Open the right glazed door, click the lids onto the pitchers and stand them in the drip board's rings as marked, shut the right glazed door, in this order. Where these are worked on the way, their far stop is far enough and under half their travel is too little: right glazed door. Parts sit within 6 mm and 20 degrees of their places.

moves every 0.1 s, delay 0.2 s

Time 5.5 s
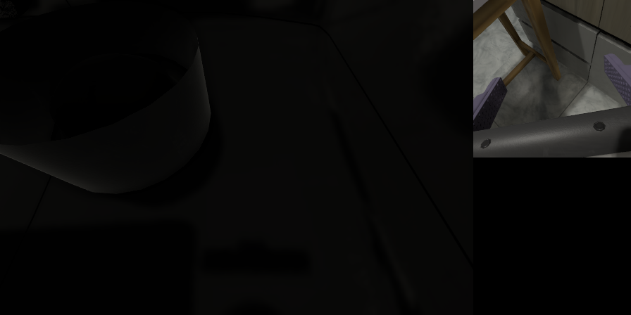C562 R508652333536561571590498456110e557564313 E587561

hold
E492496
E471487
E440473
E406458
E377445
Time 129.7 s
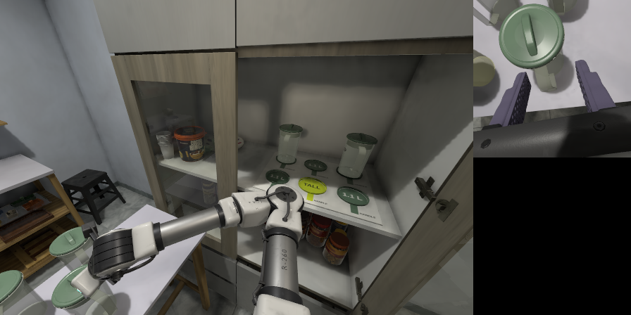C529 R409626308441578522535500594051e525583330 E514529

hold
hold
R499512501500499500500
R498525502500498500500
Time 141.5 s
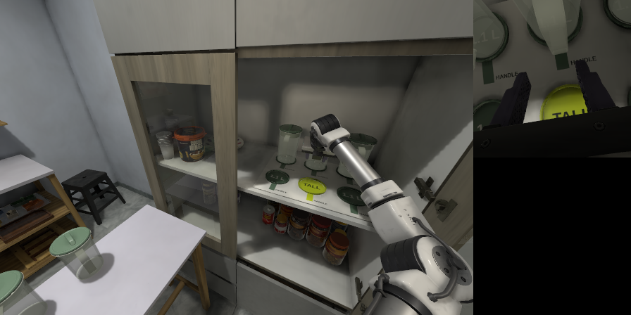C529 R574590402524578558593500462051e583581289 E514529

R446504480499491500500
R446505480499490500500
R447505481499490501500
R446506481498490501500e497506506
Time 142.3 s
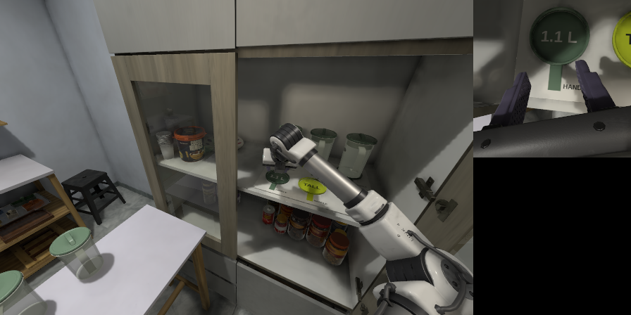C529 R530593385507579561599499489051e582584290 E514529

R446509483499489500500
R447510483499489500500
R447511483499489501500
R446511483499489501500
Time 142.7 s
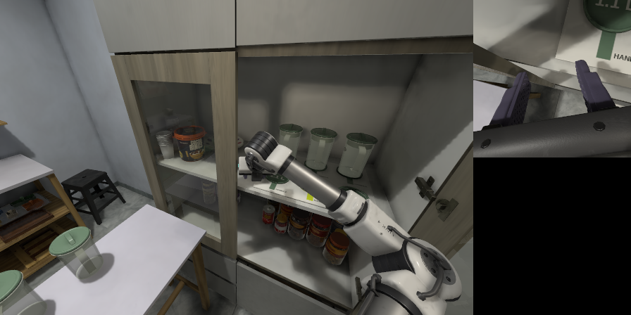C529 R510597379499580561600499503051e578584296 E514529

R446511483499489500500
R447511483499489500500
R447512483499489500500e478505524
R447512483500489500500
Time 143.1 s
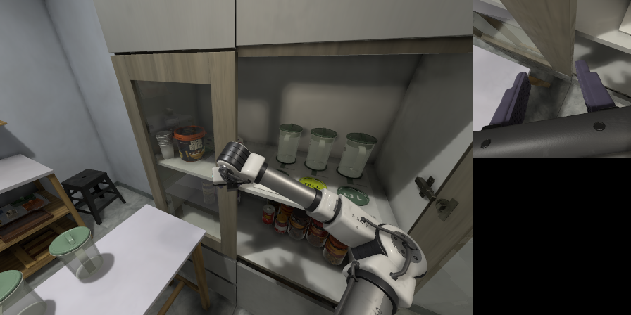C529 R485602370488580558598499521051e571585304 E514529

R447512483500489500500
R447513484499489500500
R447512484499489500500
R446512484499488500500
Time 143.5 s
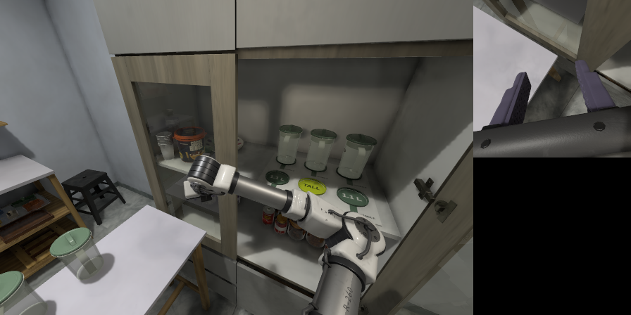C529 R462608363479581555593499536051e560587315 E514529

R447512484499488500500
R447513484499489500500
R447512484500489500500
R446512484500489500500
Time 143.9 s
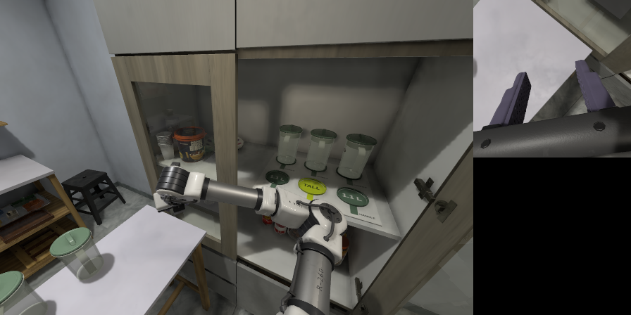C529 R443613357472582550587499549051e545587324 E514529

R447511484499489500500
R447511483499489500500
R447511484499489500500
R446511484500490500500
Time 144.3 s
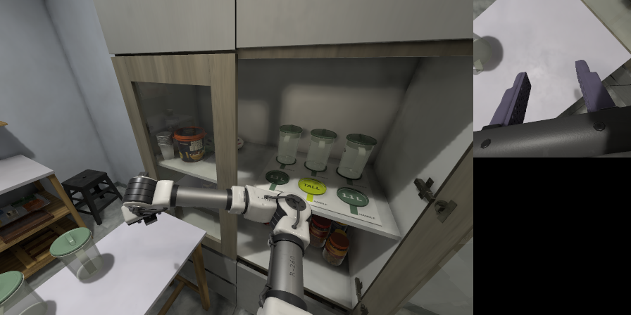C529 R420618350465582544578500563051e527587330 E514529

R447510484500490500500
R447510484500490500500e454505504
R447509485499490500500e454507501
R448509485499491500500
